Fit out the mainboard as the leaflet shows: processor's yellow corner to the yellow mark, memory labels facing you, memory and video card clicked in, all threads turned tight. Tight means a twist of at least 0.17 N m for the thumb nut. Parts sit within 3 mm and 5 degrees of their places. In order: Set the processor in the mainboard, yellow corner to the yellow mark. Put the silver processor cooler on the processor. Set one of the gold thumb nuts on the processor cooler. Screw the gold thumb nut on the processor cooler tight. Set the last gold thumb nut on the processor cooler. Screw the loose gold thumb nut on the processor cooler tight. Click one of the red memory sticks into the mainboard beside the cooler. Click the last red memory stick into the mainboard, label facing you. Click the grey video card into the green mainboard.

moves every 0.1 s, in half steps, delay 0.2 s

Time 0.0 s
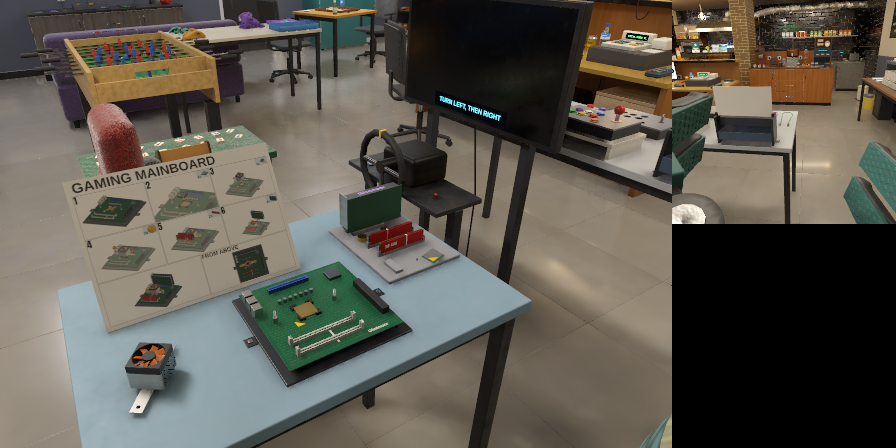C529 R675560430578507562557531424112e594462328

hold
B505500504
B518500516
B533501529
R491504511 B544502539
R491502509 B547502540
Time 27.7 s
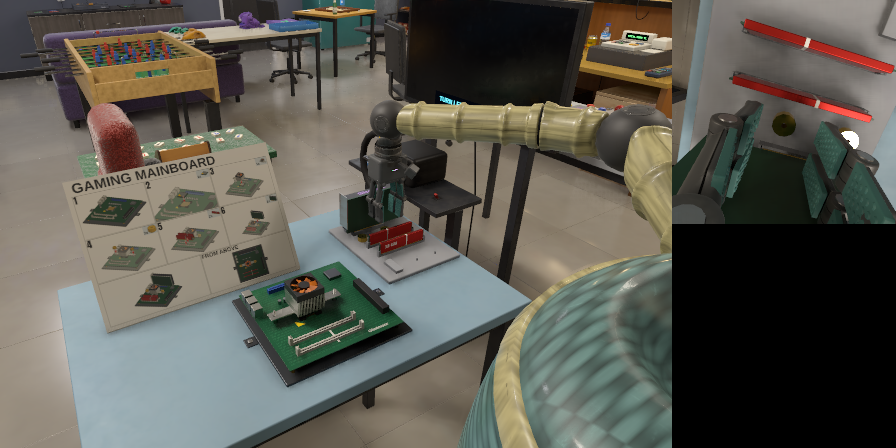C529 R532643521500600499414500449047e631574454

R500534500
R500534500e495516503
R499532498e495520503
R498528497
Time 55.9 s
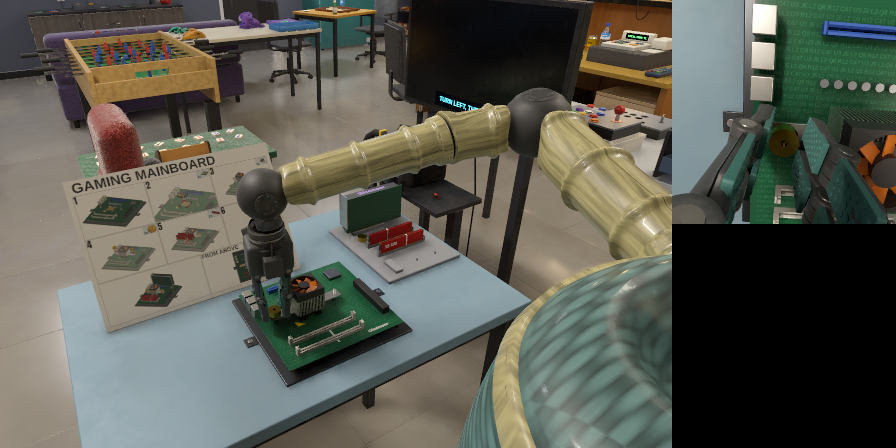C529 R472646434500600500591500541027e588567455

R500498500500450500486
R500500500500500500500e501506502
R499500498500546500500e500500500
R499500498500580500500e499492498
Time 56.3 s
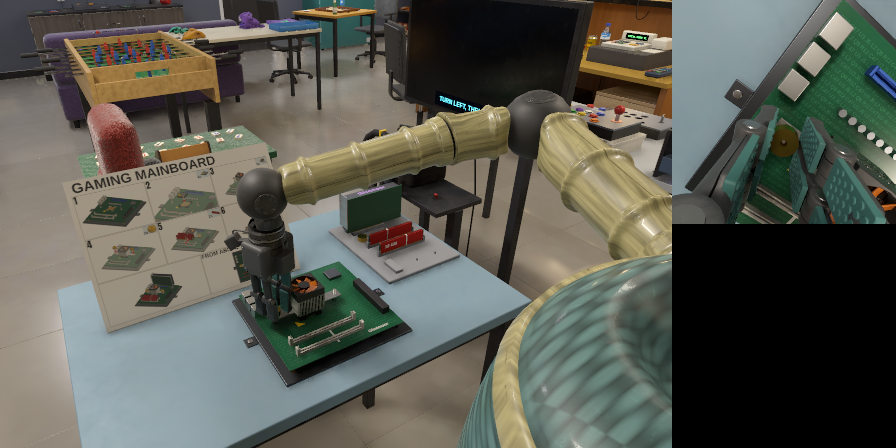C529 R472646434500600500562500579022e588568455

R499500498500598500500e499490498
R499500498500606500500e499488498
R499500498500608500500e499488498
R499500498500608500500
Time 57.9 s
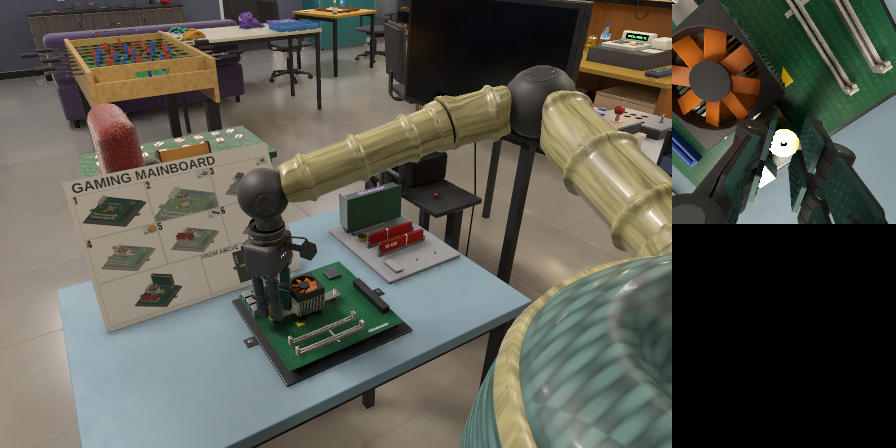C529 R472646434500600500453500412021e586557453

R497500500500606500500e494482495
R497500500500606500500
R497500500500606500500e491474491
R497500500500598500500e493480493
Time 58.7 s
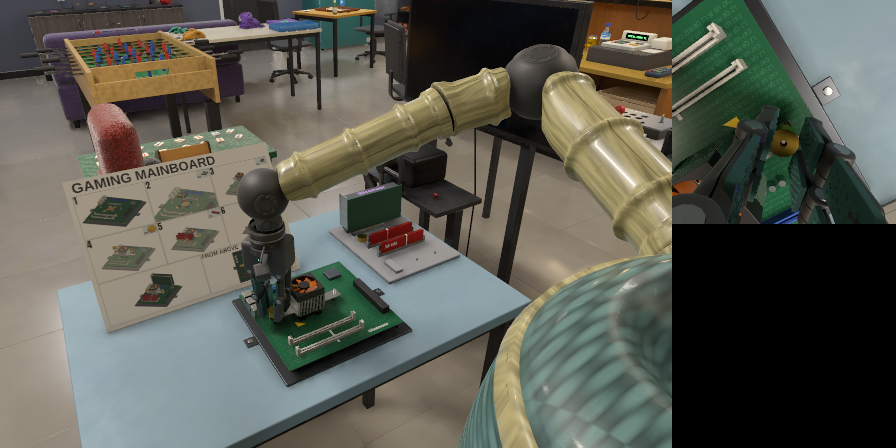C529 R472646434500600500408500540021e584547450

hold
R499500498499506498510
R499500498499506498505
R500500500500484500500e502508503
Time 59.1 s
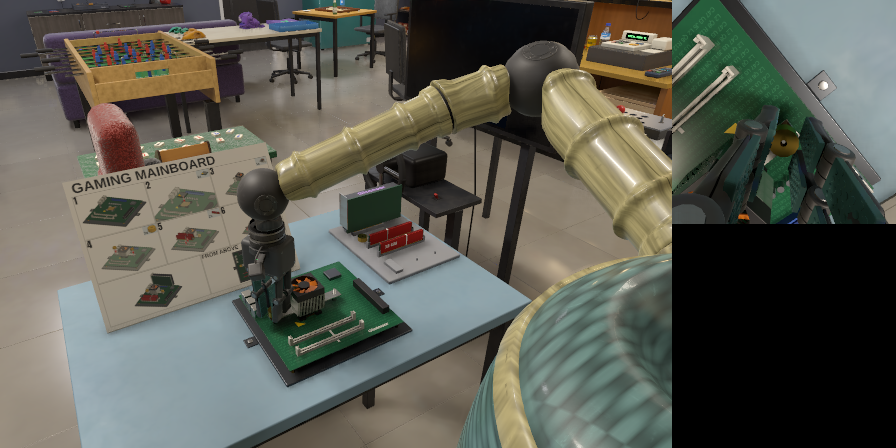C529 R472646433500600499411500545027e583547450

R500500500500456500500
R500500500500428500500e505520507
R500498500500406500500e509526509
R500500500500396500500e509526509
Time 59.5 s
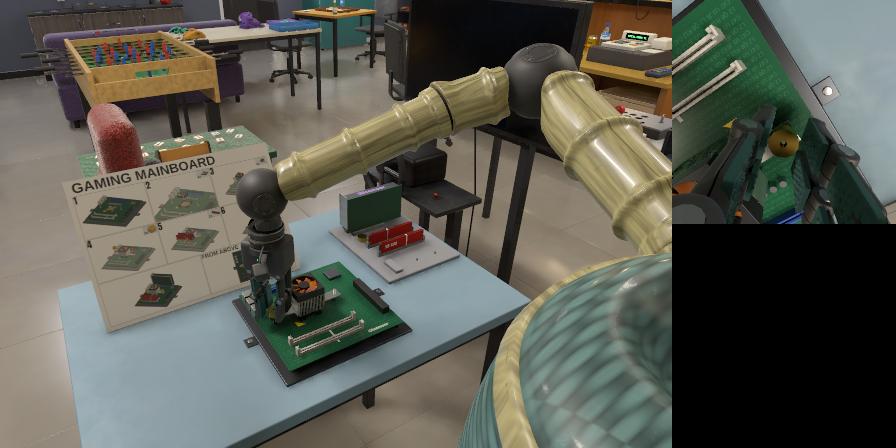C529 R472646433500600500402500517026e584549451

R500500500500394500500e507522507
R500502500500394500500e507522507
R500498500500394500500e507522507
R500498500500394500500
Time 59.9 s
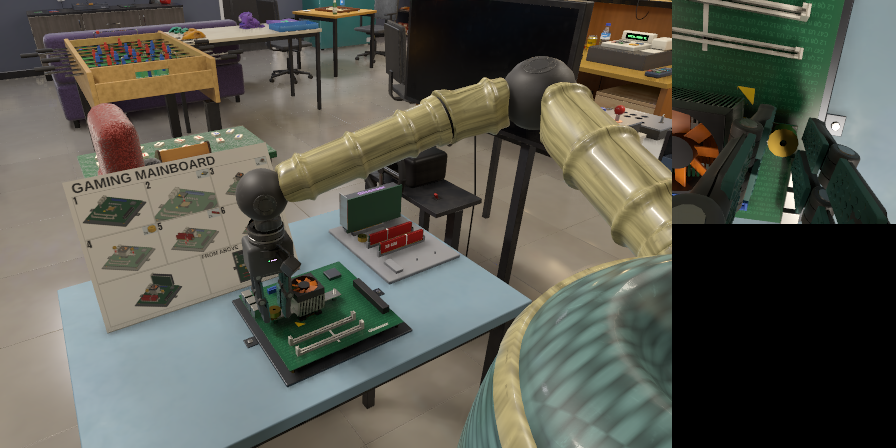C529 R472646433501600500412500452026e585553452

R500502500500392500500e503518505
R497500500500394500500e503520505
R499500498500394500500e506520505
R502500499500394500500e506520505
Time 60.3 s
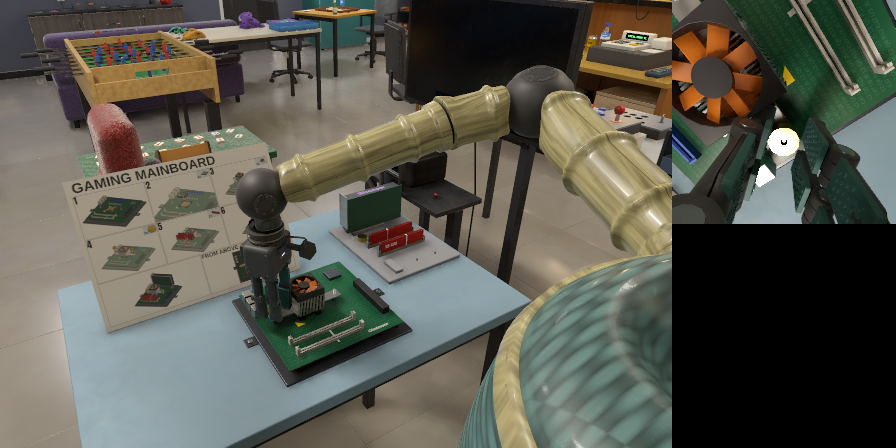C529 R472646434500600500473500404026e586557453

R500500500500394500500
R500500500500394500500e505516504
R499498498500394500500
R500500500500394500500e505516504
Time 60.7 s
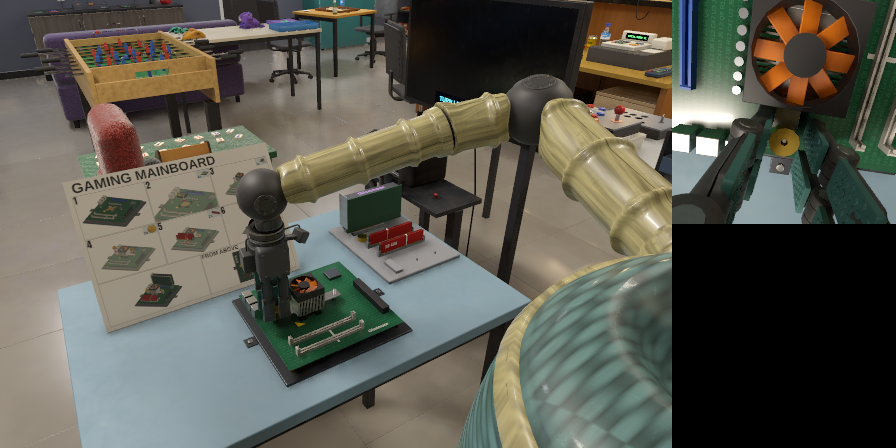C529 R472646434500600500549500413026e587561454

R500500500500394500500e505518504
R500502500500394500500e505518504
R500498500500396500500e504510502
R499498498500398500500e501510502
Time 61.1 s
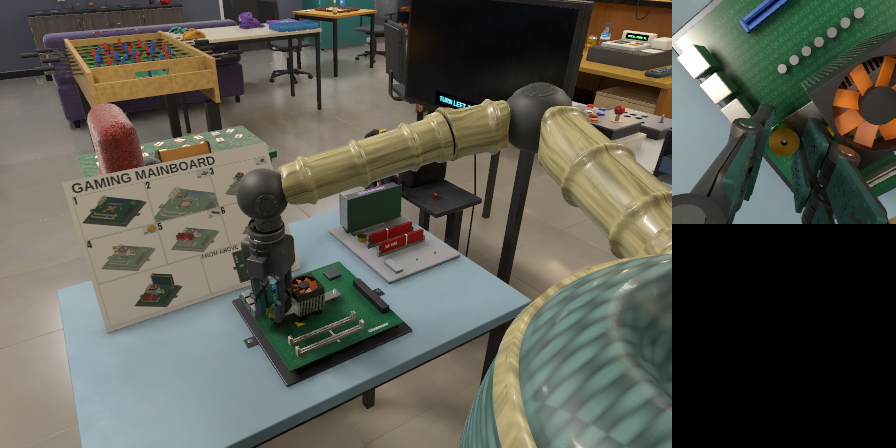C529 R472646434500600500599500483026e588565455

R499500498500398500500e501512502
R500502500500400500500e501512502
R500500500500412500500e501510502
R499498498500430500486
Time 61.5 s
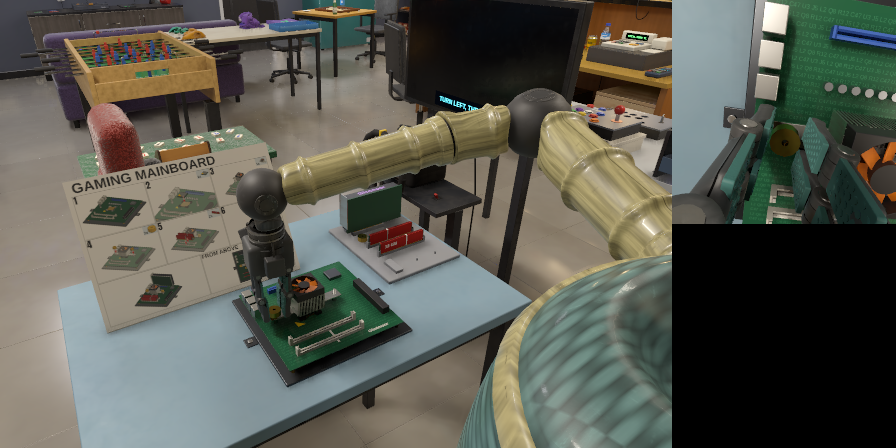C529 R472646434500600500588500547026e588567455

R499498498500474500500
R500500500500524500500e500500500
R499500498500566500500e500500500
R499500498500592500500e500496500
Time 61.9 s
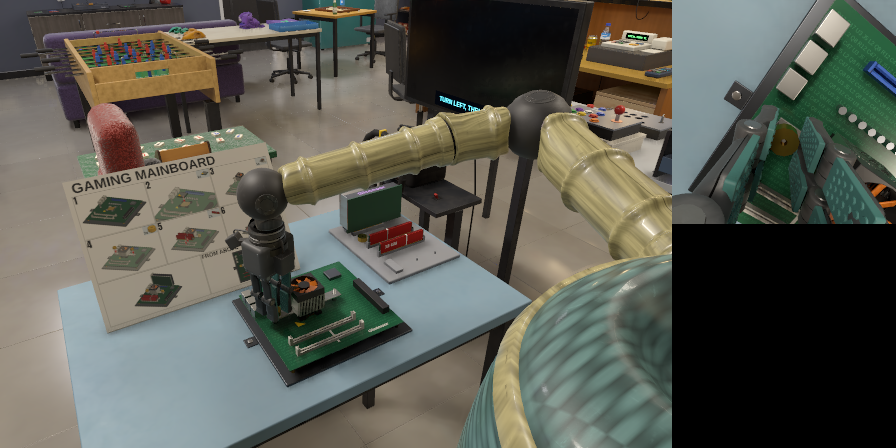C529 R472646434500600500567500574021e588568455

R499500498500604500500
R499500498500606500500e499488498
R499500498500606500500
R499500498500606500500e498486497
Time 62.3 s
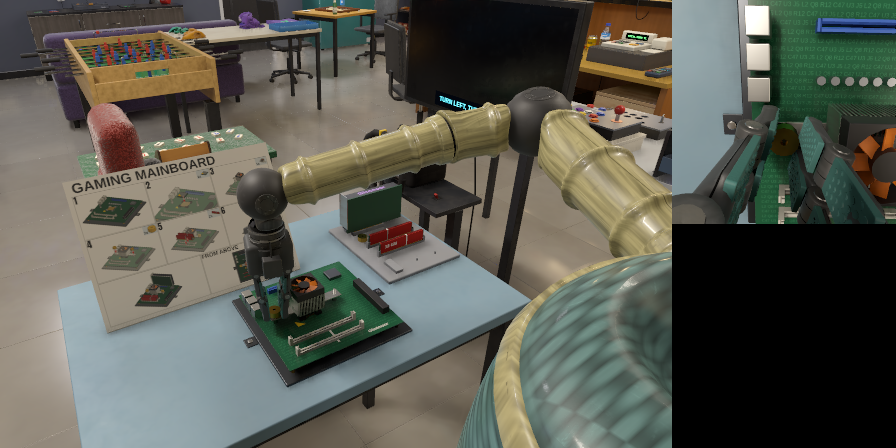C529 R472646434500600500599500516020e588566455

R499500498500606500500e499492498
R499500498500606500500
R499500498500606500500e495484496
R499500498500606500500e498486497
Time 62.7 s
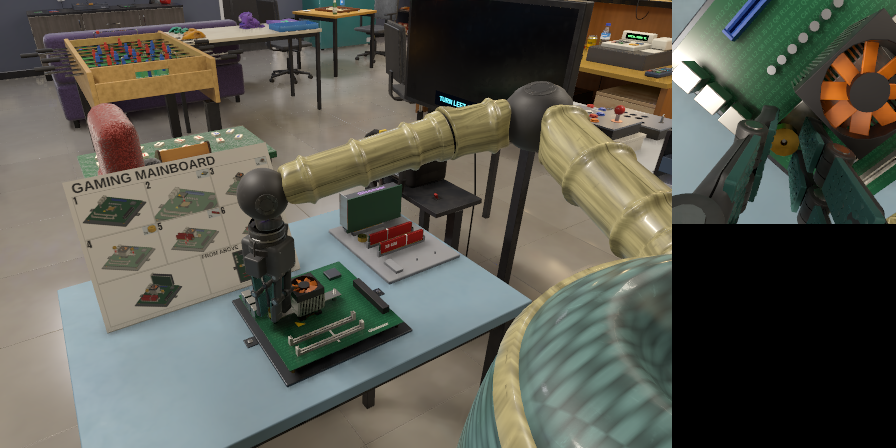C529 R472646434500600500575500434020e587563454

R499500498500606500500e495486496
R499500498500606500500e495486496
R499500498500606500500e495486496
R499500498500606500500e495484496
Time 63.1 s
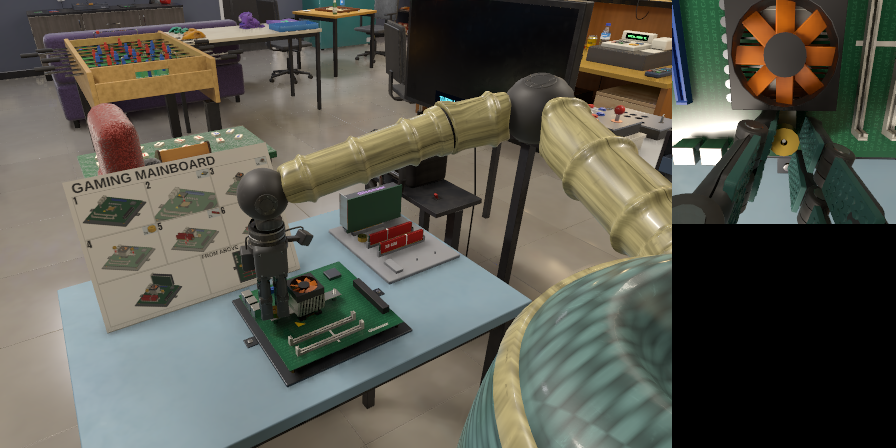C529 R472646434500600500507500400020e587559454

R499500498500606500500e494480495
R499500498500606500500e494482495
R499500498500606500500e494482495
R499500498500606500500e493478493
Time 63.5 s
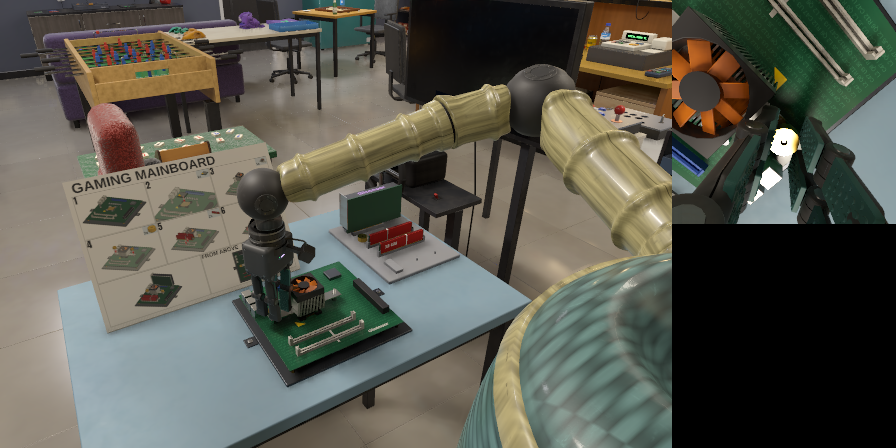C529 R472646434500600500442500419020e586557453

R499500498500606500500e493480493
R499500498500606500500e493480493
R499500498499606498500e490478492
R499500498499592498500e493480493
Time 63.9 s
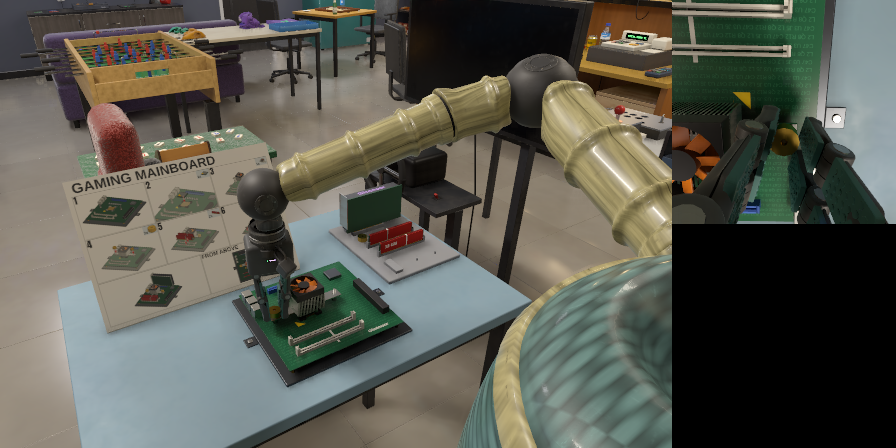C529 R472646434500600500400500493020e585551451

R499500498500572500510
R499500498500518500506e497500500
R499498498500458500500
R500500500500418500500e506524508
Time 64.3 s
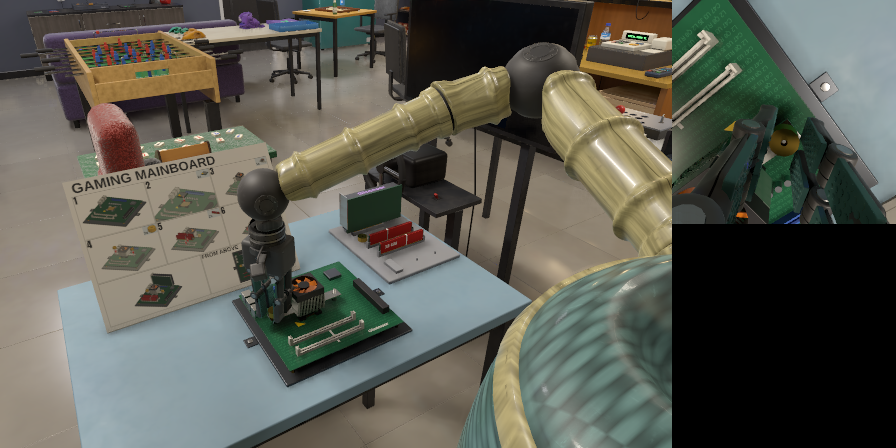C529 R472646433500600500408500539029e584548450

R500500500500400500500
R500500500500394500500e505522507
R500498500500394500500e505522507
R501500502500394500500e506528508
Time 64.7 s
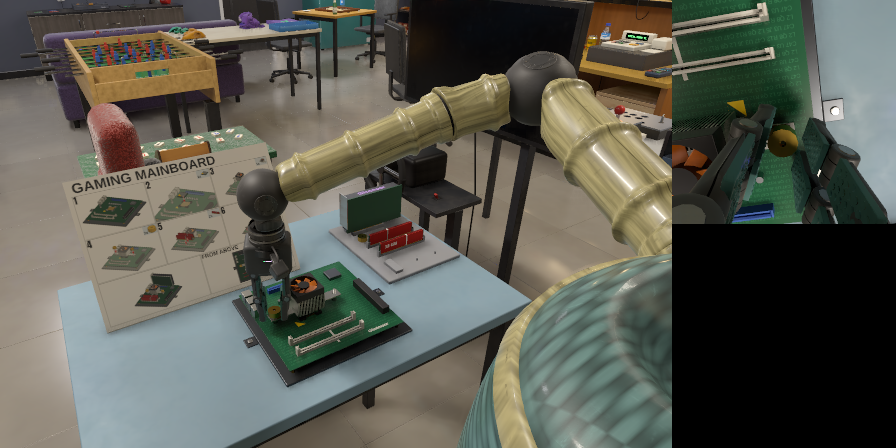C529 R472646433500600500404500472027e585552452

R498500501500394500500e505522507
R499502498502394499500e503518505
R499500498500394500500e503518505
R500498500500396500500e506520505
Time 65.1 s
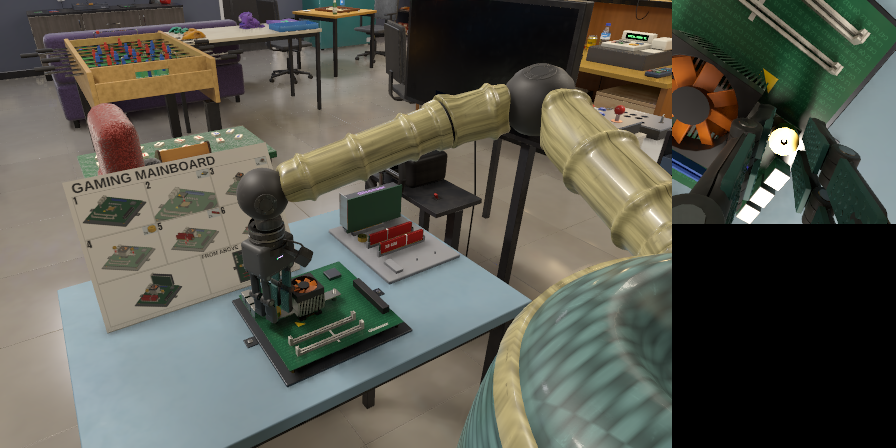C529 R472646434500600500452500412027e586557453

R500500500500398500500
R502500499500398500500e502516503
R499498498500398500500
R500500500500398500500e505516504
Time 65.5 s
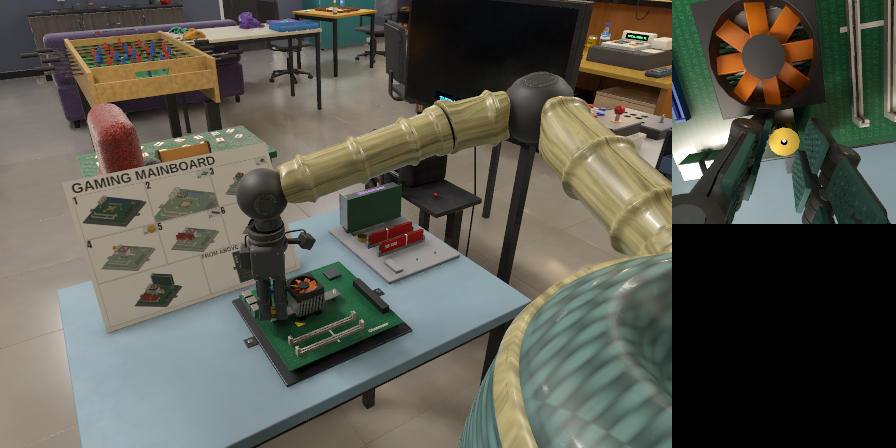C529 R472646434500600500517500402027e586560454

R500500500500400500500e505518504
R500502500500400500500e505518504
R500500500500398500500e505516504
R499498498500396500500
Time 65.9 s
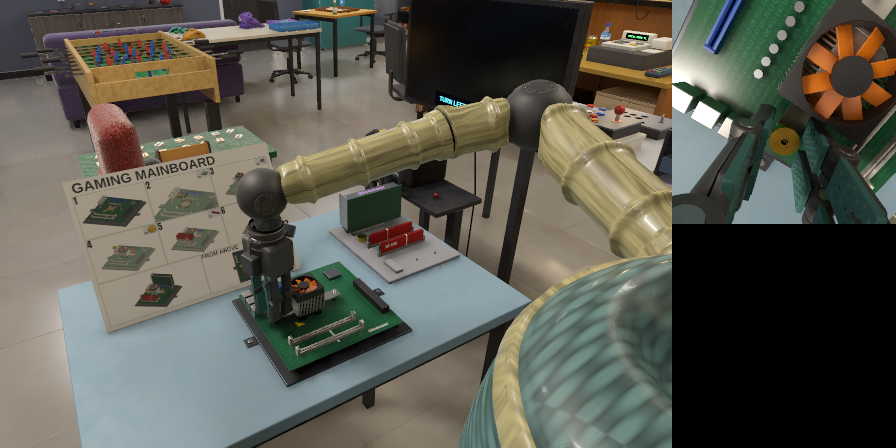C529 R472646434500600500580500440027e587563454

R499500498500398500500e504510502
R500500500500398500500e505518504
R500500500500400500500
R500500500500406500500e501510502
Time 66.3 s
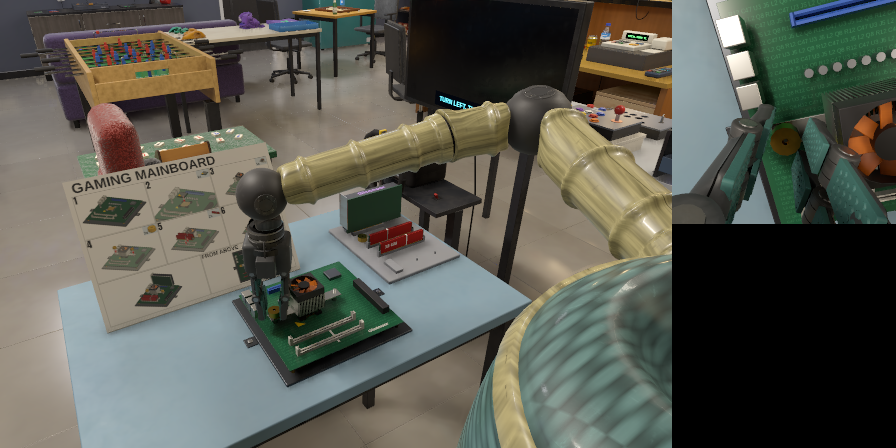C529 R472646434500600500598500521027e588567455

R499500498500422500500
R499500498500458500500
hold
hold
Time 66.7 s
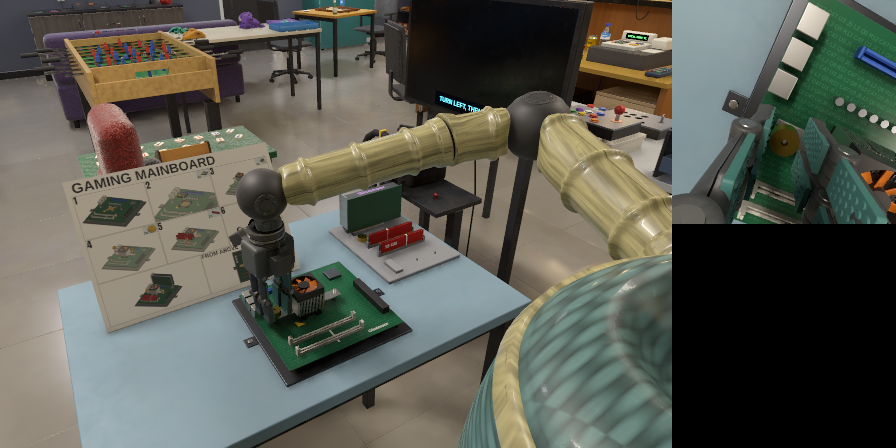C529 R472646434500600500574500567027e588568455

R500500500500500500500
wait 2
R500500500500516500486
R500502500500534500500e503500500
R499500498500562500500e500500500
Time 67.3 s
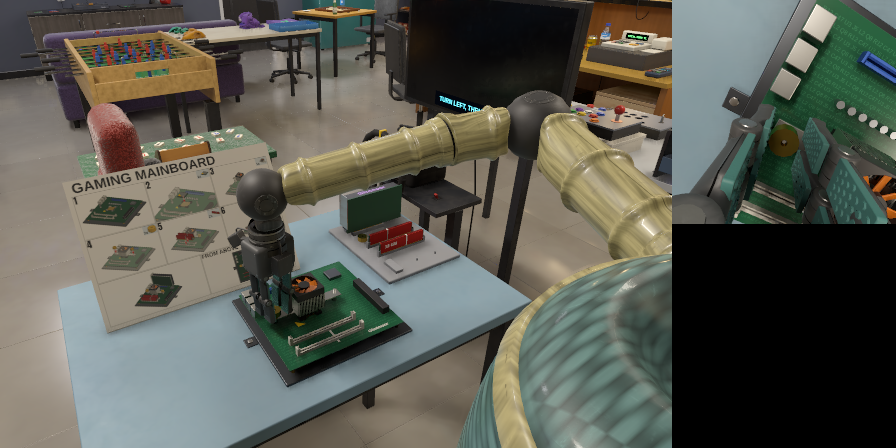C529 R472646434500600500574500568026e588568455

R499500498500588500500e500498500
R499500498500600500500
R499500498500602500492e499488498
R499500498500602500500
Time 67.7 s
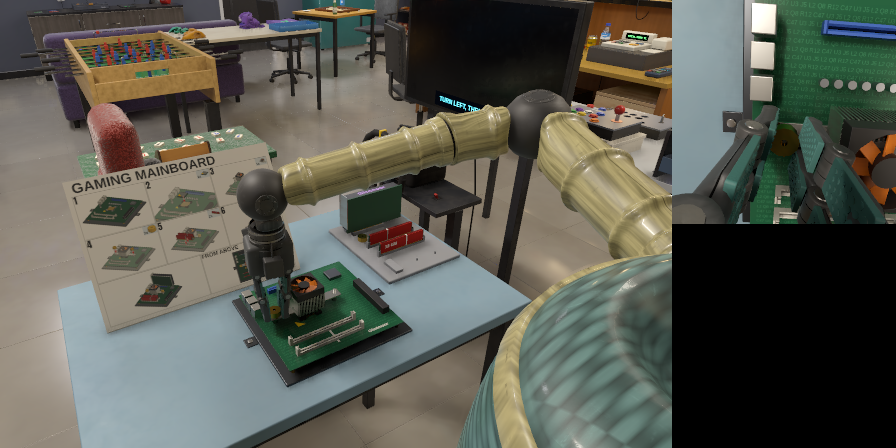C529 R472646434500600500599500513020e588566455

R499500498500602500500e499490498
R499500498500602500500
R499500498500602500500e498486497
R499500498500602500500e499492498
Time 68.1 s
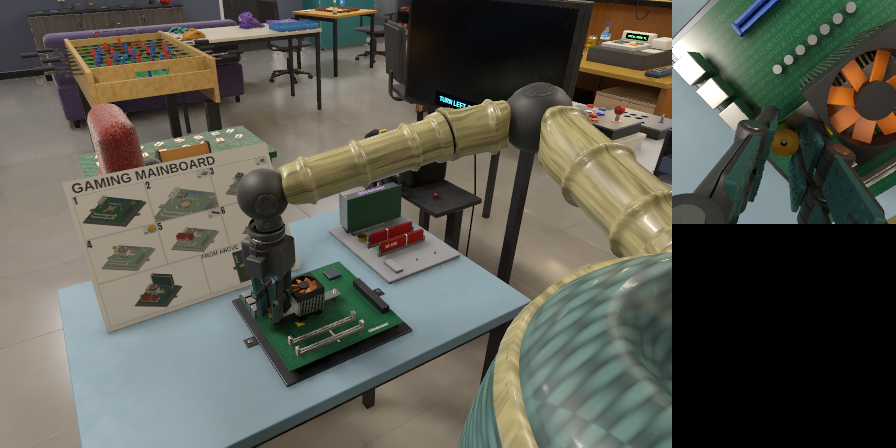C529 R472646434500600500581500441020e587564455

R499500498500602500500
R499500498500602500500e495484496
R499500498500604500500e495488496
R499500498500604500500e495486496
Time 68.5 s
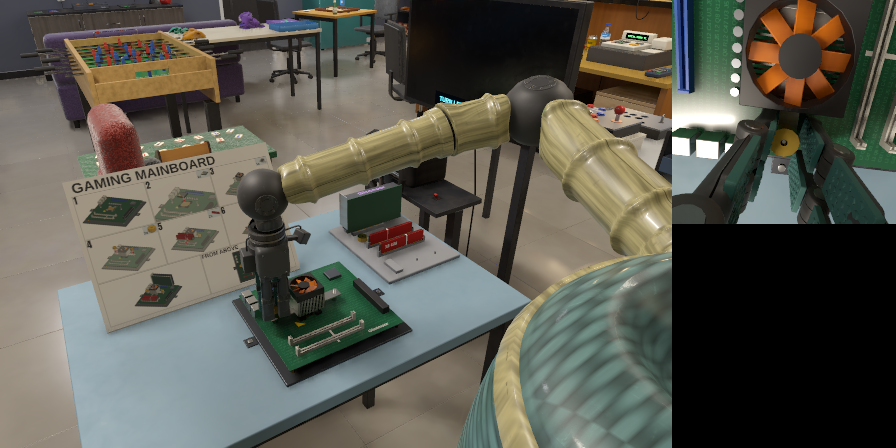C529 R472646434500600500519500402020e587560454

R499500498500602500500e495486496
R499500498500594500500
R499500498500570500500e495488496
R500500500500500500500
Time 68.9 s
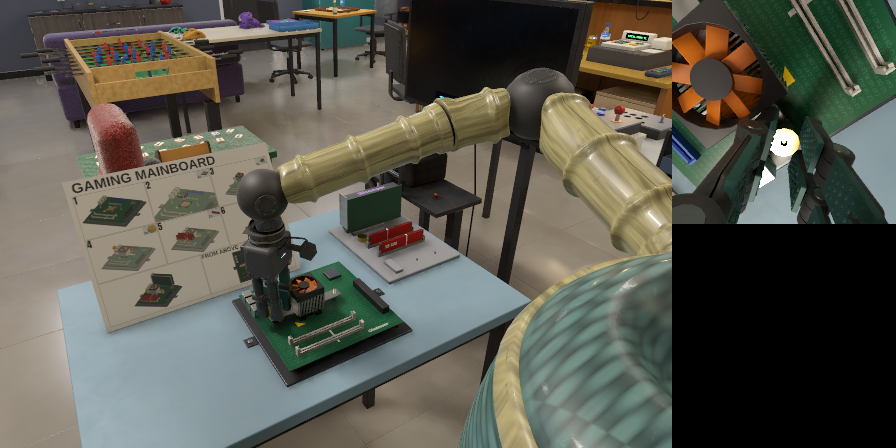C529 R472646434500600500456500410021e586558453

hold
hold
hold
hold
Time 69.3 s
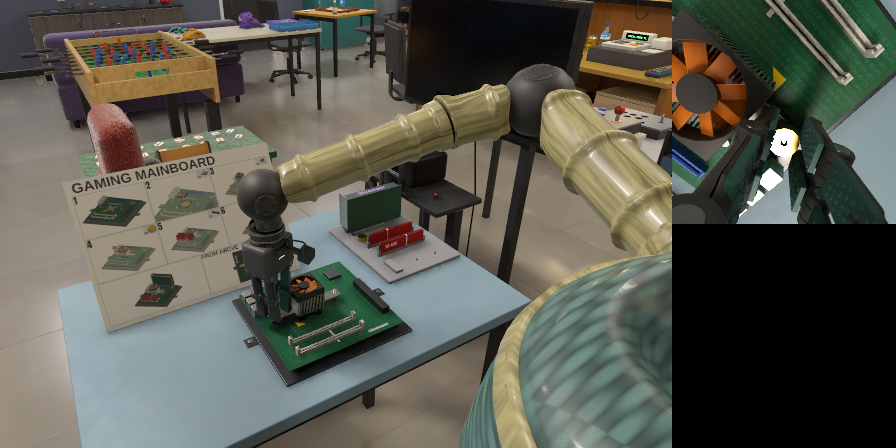C529 R472646434500600500449500414020e586556453

R499500498500502500500
R499500498500514500500
R499500498500534500500e497500500
R499500498500566500500
R500500500500592500500e497484495
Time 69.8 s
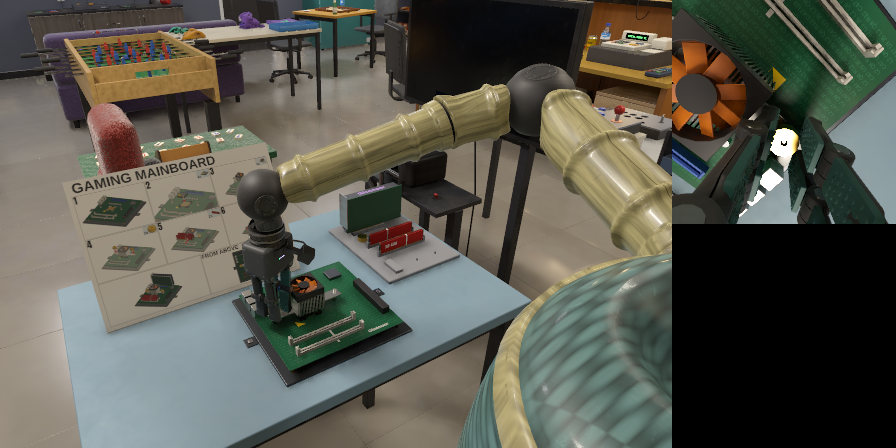C529 R472646434500600500444500417021e586556453

R499500498500606500500e497482495
R499500498500608500500e497482495
R499500498500608500500e493478493
R499500498500604500500e493480493
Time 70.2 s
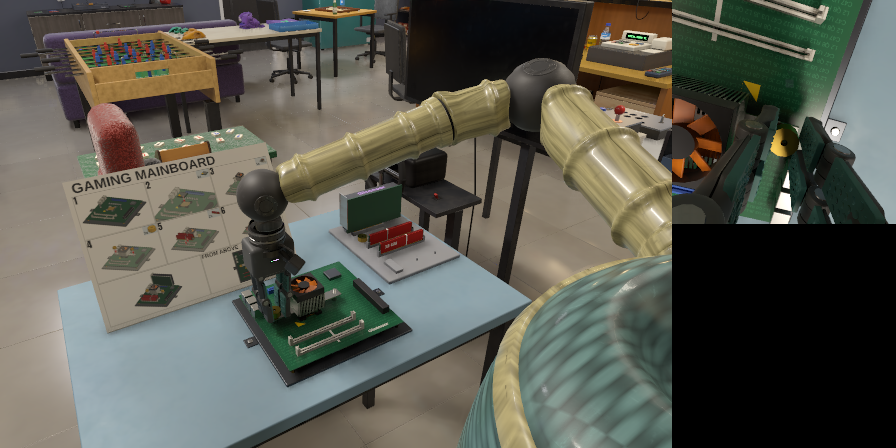C529 R472646434500600500405500468021e585552452

R499500498500570500500
hold
hold
hold
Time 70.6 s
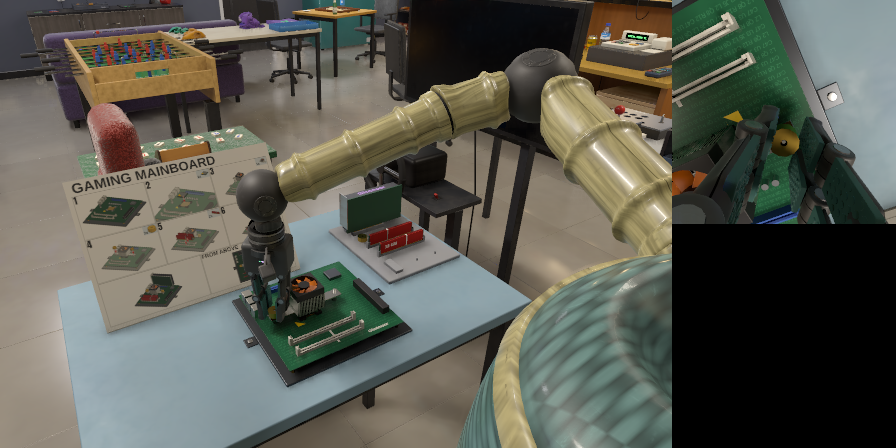C529 R472646434500600501402500522021e584549451

R500500500498506501510
R500500500500506500506
hold
hold
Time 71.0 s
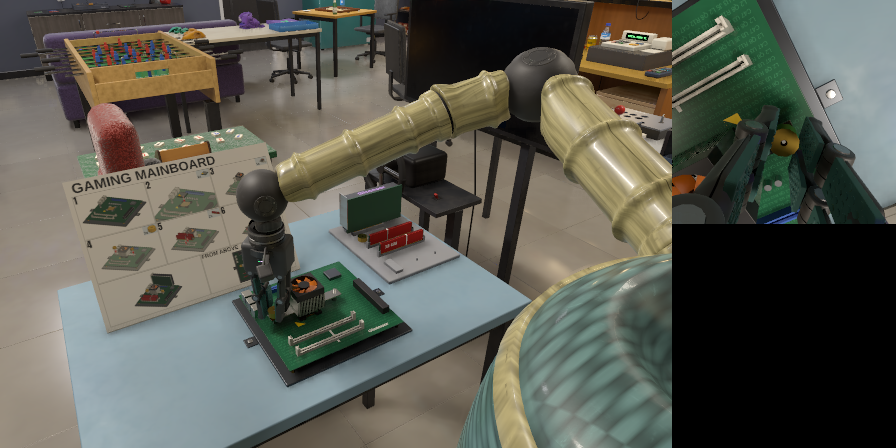C529 R472647434500600500403500524022e584549451

R502488499
R499470498
R501452502e512482496
R503442505
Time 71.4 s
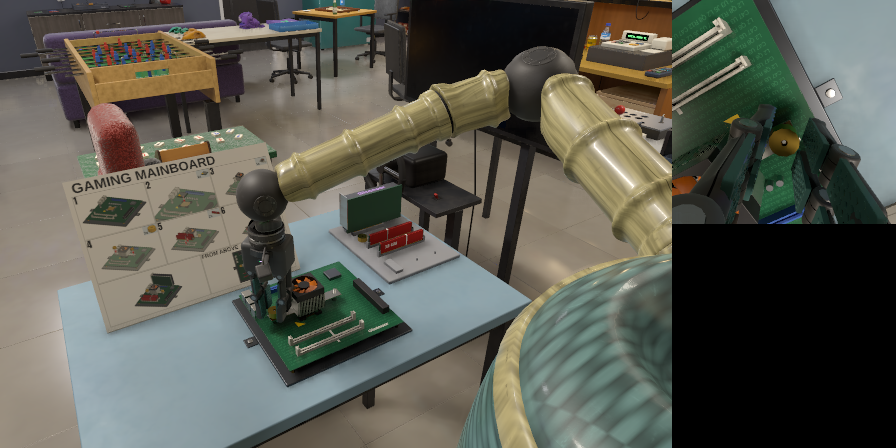C529 R472646434500600500403500526027e584549451

R512440521505494507500
R524438549513488515500e568474499
R538448569521482520500e589482501
R544464577527480520500e595486500
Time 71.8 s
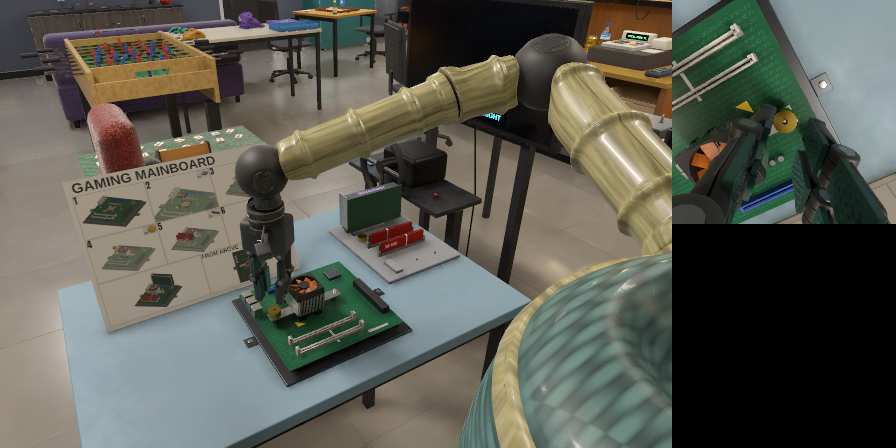C529 R473635435498600502403498524027e588543449

R541480579531478520504e592496499
R542486581533478519500e589502499
R547492584531478513507e584506498
R550496589529476504500e573508496
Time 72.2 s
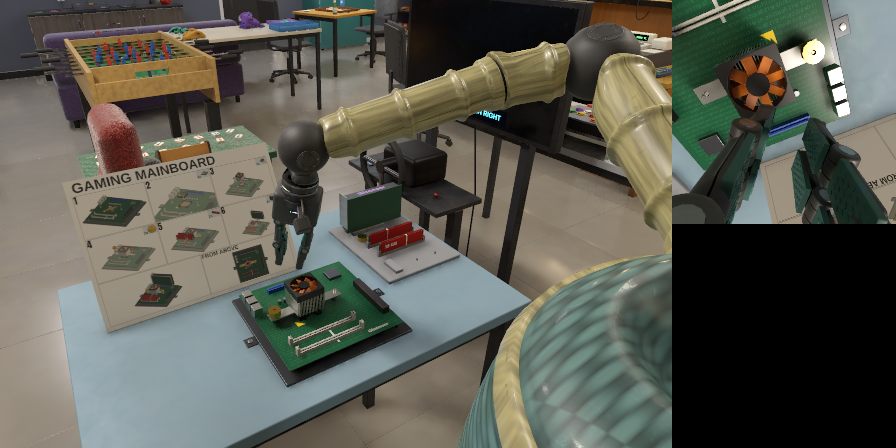C529 R482626453480596521402479505031e612541449

R550500592524476496505e561512496
R551504591518476490500e549512497
R553508590511474485503e539510497
R553514590502474479500e522512500
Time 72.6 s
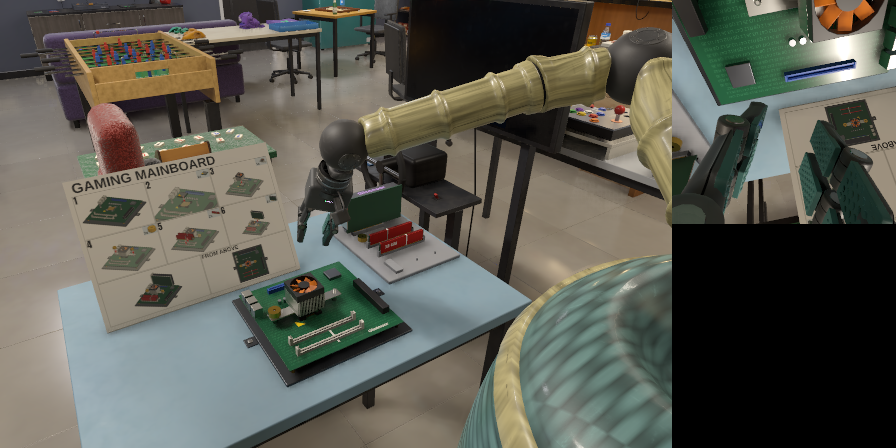C529 R492625470473590534404477486043e623543449

R551516587492476474500e505516504
R546518580482478471500e489518508
R543522572476480473500e478520510
R541526566474482474500e468524513
